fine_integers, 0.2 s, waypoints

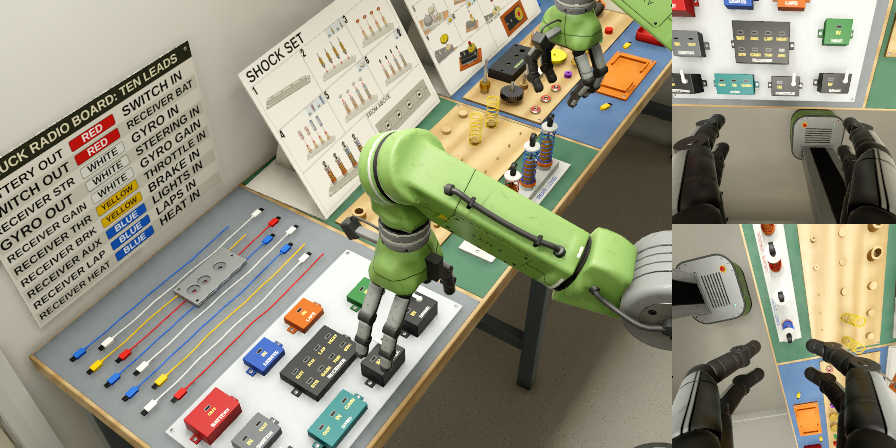R 511 -217 189, 0 -1 -100, 99 -17 0, 49, tips 18 -33 146, 18 32 146, -18 32 147, -18 -32 147. L 471 311 152, 0 0 -100, 0 -100 0, 126, tips 18 74 147, 18 -74 147, -18 -74 147, -18 74 147. Base. Camera 117 815 910, 49 -54 -69, -79 -61 -8
51135,-21673,18891,24000,20169,-24,4945,1842,-3297,14649,1842,3247,14638,-1842,3200,14651,-1842,-3216,14661,47094,31082,15184,31402,0,15,12610,1842,7400,14658,1842,-7406,14654,-1842,-7406,14654,-1842,7407,14654,0,0,0

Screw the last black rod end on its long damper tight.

51560,-20606,20219,18522,25301,-12,5070,1842,-3340,14645,1842,3350,14628,-1842,3286,14642,-1842,-3301,14652,47160,31076,15158,31403,-1,17,12610,1842,7401,14657,1842,-7407,14654,-1842,-7406,14654,-1842,7408,14653,2,5,-1
